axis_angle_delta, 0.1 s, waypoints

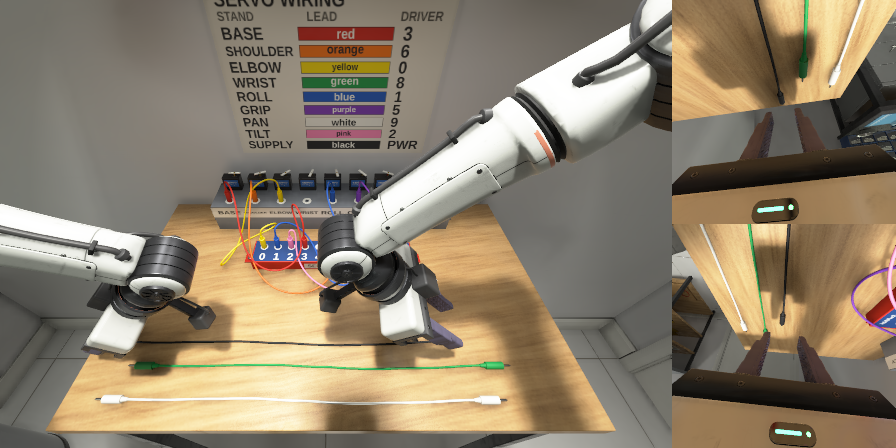R 353 -181 867, 1 -66 -75, 100 -3 4, 50. L 346 384 848, 0 71 -71, -100 0 0, 40. Base. Head 0 46. Camera 151 0 1305, 70 0 -72, 0 -100 0

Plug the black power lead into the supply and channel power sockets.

right position: -0.6 -0.9 -1.7; rotation: -0.79 0.50 0.36 4.4
left position: 0.0 0.0 0.0
base: 0.0 0.0 0.0
head: 0.1 -0.2
